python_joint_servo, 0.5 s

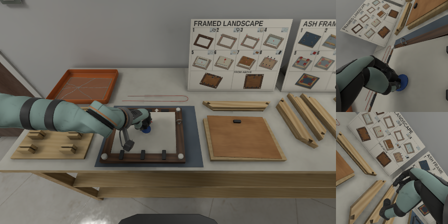R joints 7 78 31 103 112 -100 35, 443 -501 1041, 0 0 -100, 100 9 0, 22, tips 13 15 91, 13 63 91, 6 36 62. L joints 83 63 -85 131 53 -63 83, 451 85 894, 13 -1 -99, -78 62 -11, 5, tips 13 -31 104, 18 -50 106, 3 -46 104. Torso joints 214. Base. Head 0 41. Camera 160 -1 1331, 63 0 -77, 0 -100 0
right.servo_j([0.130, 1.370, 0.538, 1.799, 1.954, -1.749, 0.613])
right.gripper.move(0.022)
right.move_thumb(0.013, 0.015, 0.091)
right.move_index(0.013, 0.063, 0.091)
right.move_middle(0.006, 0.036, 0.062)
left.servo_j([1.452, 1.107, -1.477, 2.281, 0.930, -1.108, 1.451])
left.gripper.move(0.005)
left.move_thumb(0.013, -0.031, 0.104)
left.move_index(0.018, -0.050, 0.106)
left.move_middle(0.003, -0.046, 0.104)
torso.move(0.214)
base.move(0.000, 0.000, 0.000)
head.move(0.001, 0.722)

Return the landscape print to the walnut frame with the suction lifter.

right.servo_j([0.132, 1.372, 0.537, 1.798, 1.955, -1.749, 0.613])
left.servo_j([1.511, 1.095, -1.528, 2.198, 1.076, -1.009, 1.353])
left.gripper.move(0.000)
left.move_thumb(0.014, -0.042, 0.100)
left.move_index(0.017, -0.039, 0.101)
left.move_middle(0.004, -0.044, 0.103)
